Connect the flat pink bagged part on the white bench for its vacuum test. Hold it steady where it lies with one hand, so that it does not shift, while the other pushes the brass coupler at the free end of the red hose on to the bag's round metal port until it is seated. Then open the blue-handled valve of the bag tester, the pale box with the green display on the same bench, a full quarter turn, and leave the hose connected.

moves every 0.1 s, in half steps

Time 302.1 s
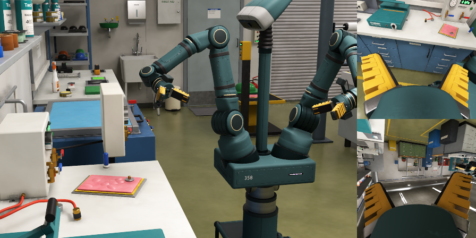C513 R499583692556535425575518564087e541529760 L630591664411536473474508596087e675534753

R500500500500500500463 L500500500500500500460
R493506495502502500500 L492502501500500500460
R479512489504504500500 L477506503500500498460
R458526477508508501500 L451514504502500496500
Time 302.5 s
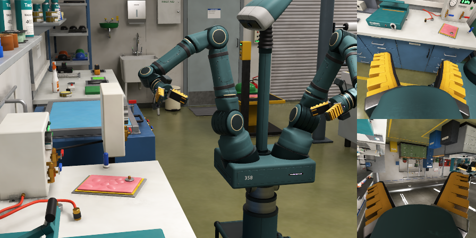C513 R496584691554536424576517563076e540529759 L627592665411537473474508596060e675534752

R438542464514512502500 L427520507503500494460
R423550454516516502500 L408524509503502494460
R415556452518518502500 L400528512503502494460
R413556449518520502500 L398528512503500494460
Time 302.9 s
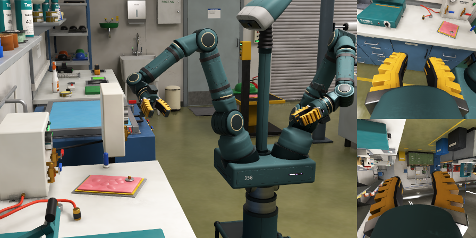C513 R480595681546546424582511556051e528531749 L608597667412541475475507597020e672534749

R413558449518520502500 L396528512503500492467
R413556449518520504500 L396528512503500492500
R411558449520520504500 L394530513503502492500
R411558449520520504500 L396528512503502494500
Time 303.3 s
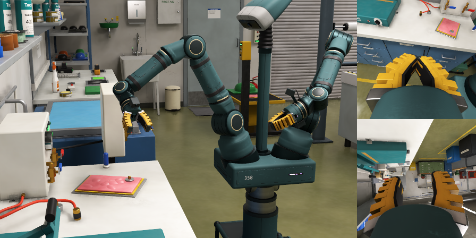C513 R462607671534557425589505545051e515537738 L586603669414546477477506597000e667534741

R413558451518518502500 L398528512503500494500
R413556449518518502500 L398528512503500494500
R409556449518520504500 L394528511503500492500
R413558449518520504500 L396528510503500492500
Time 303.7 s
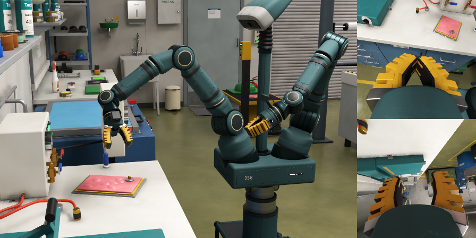C513 R444618661524567430594502534051e503546726 L565609671417551478477505597000e658535730

R413560451518520504500 L394528511503500494500
R417566452518518504500 L394528511503500494500
R421572454514516502500 L394528511503502494500
R427580457512514501500 L394526511503502494500
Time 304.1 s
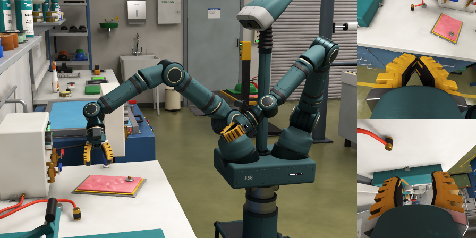C513 R428632651516575435597500524051e493560714 L543615674419555480479503598000e644539719

R430584461512512503500 L396526510503500492500e417524466
R432582462512512503500 L396528510503500492500e413526473
R436580464510512503500 L396530510503500494500e407528483
R447566470508510503500 L398534508503500494500e402530492
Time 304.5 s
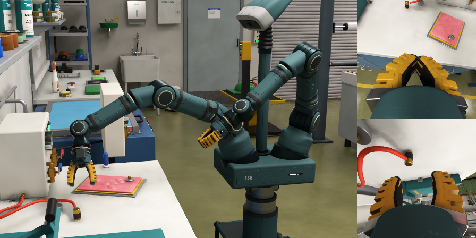C513 R414649643510580441599499516051e484580705 L521622676422560482479502598000e627545713

R462546477 L400538510502500496500e395530502
R479524487502504500500 L402544508502500496500e395536505
R490510497 L404552509502500496500
L407556507500500496500
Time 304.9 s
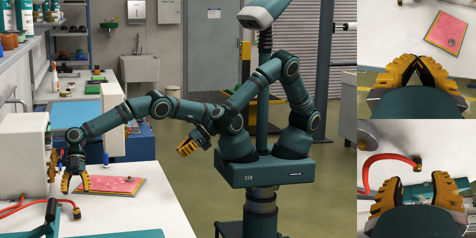C513 R411654641509581442599499514051e480590702 L502632678424563484480501598000e605552715

R500500500 L406556509500500496500
L408554507500500496500
L414550508502500496500
L431542506
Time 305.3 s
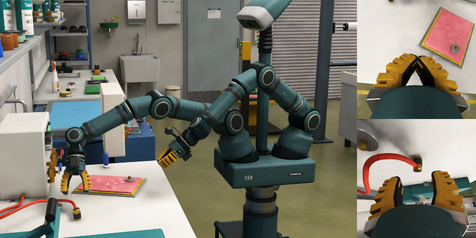C513 R411654641508581442599500514051e480590702 L483643681426565485480500598000e583564722

L451528502500500498500
L474514499
L488504501
hold
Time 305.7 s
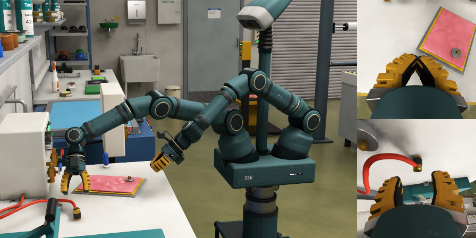C513 R411654641509581442599500514051e480590702 L478646681426566485480500598000e576570725

hold
hold
hold
R501508494502500498500
R502520486504500497500
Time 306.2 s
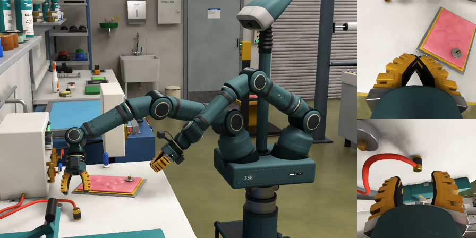C513 R411654641509581442599499514051e480591702 L478646681426566485480500598000e576570725

R505536476507500495500
R505544472507500493500
R506550468507500493500
R504548470507500493500
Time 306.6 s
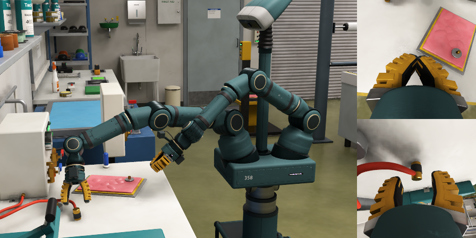C513 R412663635513583446599494514051e479602699 L478646681426566485480500598000e576570725

R505540474505500495500
R506530481
R504520486
R501512492500500500500
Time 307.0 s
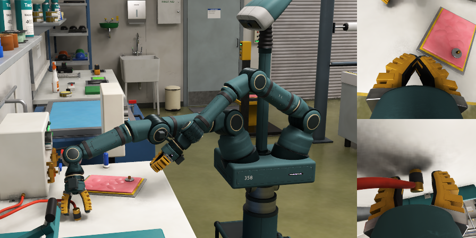C513 R413669631515584448599491514051e478614698 L478646681426566485480500598000e576570725

R500508498
hold
hold
R500498500500500500460
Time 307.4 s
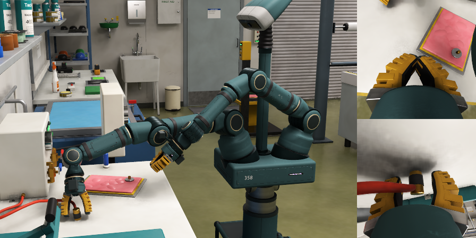C513 R413670631515584448599491514051e478615698 L478646681426566485480500598000e576570725

R500500500500500500460
R500500500500500500460
R500500500500500500460
R500500500500500500477
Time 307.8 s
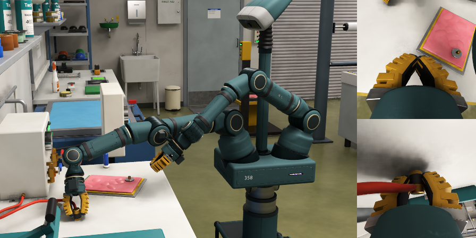C513 R413670631515584448599491514020e478615698 L478646681426566485480500598000e576570725

hold
hold
hold
hold
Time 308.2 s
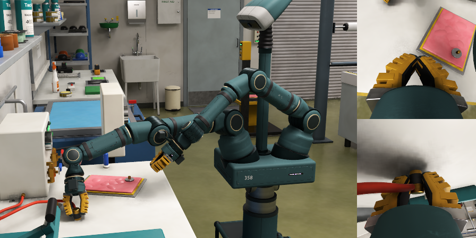C513 R413670631515584448599491514019e478615698 L478646681426566485480500598000e576570725

hold
hold
R500496500
R500486502
R505474511498494502500
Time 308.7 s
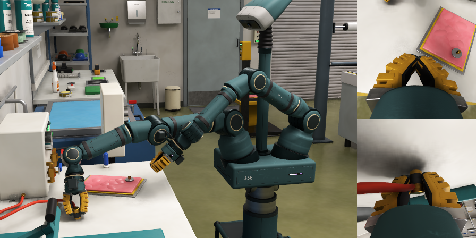C513 R413668631515584448599491514019e478614698 L478646681426566485480500598000e576570725

R509466525496486503500
R517464544493478505500
R523468559493472505500
R528472570491468505500
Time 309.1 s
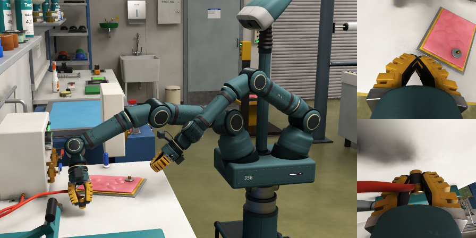C513 R417662641520582447595496530019e479597700 L478646681426566485480500598000e576570725

R529478578493466505500
R532484588493470505500
R535490597498474504500
R538494601500474500500
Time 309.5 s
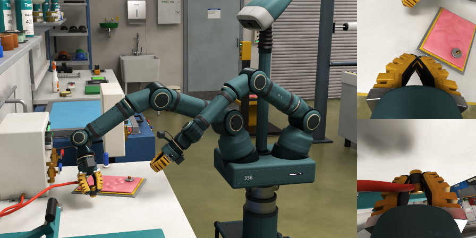C513 R423659659528581449587500549019e480582708 L478646681426566485480500598000e576570725

R536496599500474498500
R523498563500484498500 Le510502483
R507500525 Le517502472
R502500502 Le518502468
